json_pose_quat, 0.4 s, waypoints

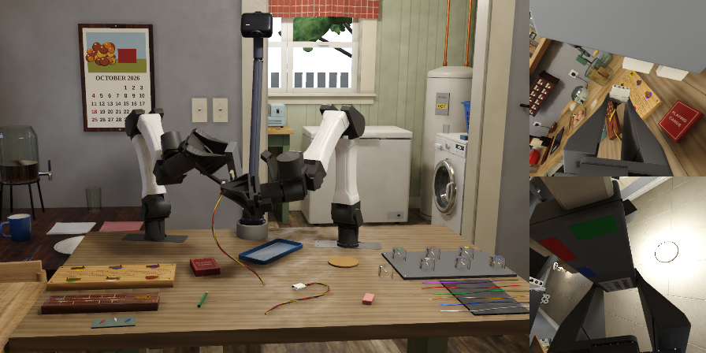R 275 -23 307, 43 78 46, -83 15 53, 45. L 331 -26 223, 9 -98 -17, -51 10 -85, 22. Camera 1764 222 537, -98 -10 -19, -10 99 0
{"right": {"position": [0.275, -0.023, 0.307], "rotation": [0.561, -0.111, 0.510, 0.643], "gripper": 0.045}, "left": {"position": [0.331, -0.026, 0.223], "rotation": [0.138, 0.234, -0.728, 0.629], "gripper": 0.022}}

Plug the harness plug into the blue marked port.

{"right": {"position": [0.281, -0.028, 0.307], "rotation": [0.568, -0.105, 0.511, 0.636], "gripper": 0.035}, "left": {"position": [0.324, -0.026, 0.228], "rotation": [0.153, 0.218, -0.726, 0.634], "gripper": 0.012}}
